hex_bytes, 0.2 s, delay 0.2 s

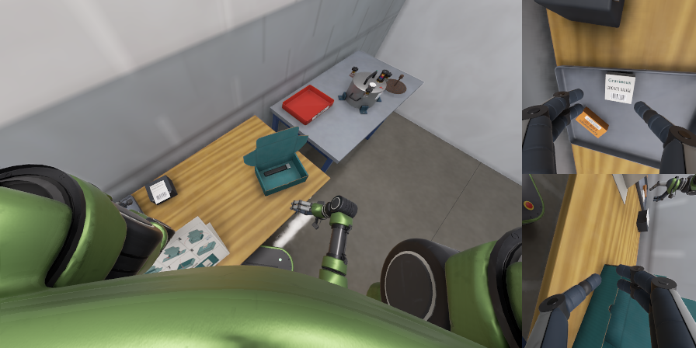R 166 831 248, -82 50 28, -47 -87 16, 21, tips 0 -20 146, 12 18 147, -12 18 147. L -653 854 215, -20 97 16, 59 25 -76, 71, tips 0 45 145, 12 -44 147, -12 -44 146. Base. Camera 953, 0 89 46, 100 0 0

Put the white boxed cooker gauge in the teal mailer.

8048007FD800800800D5D80080080080080080080080080080F85894C6FF85A7986EB800800800800800800800800800800800800
